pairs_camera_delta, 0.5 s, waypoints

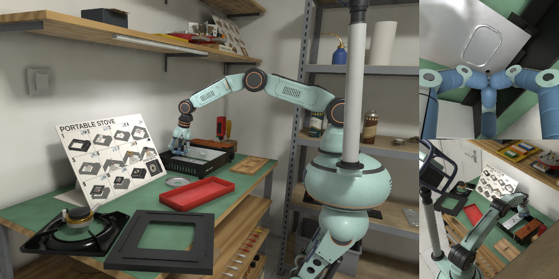R -161 74 1450, -22 93 31, -86 -33 39, 3, tips 0 -10 132, 8 5 132, -8 4 132. Base. Camera 443, 4 -98 -22

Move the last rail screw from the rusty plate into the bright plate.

position x=+0 y=+8 z=+2 grip=-3 thumb thumb_x=+0 thumb_y=+3 thumb_z=-2 index index_x=-4 index_y=-2 index_z=-3 middle middle_x=+4 middle_y=-1 middle_z=-3 | base forward=+0 left=+0 turn_left=+0.0
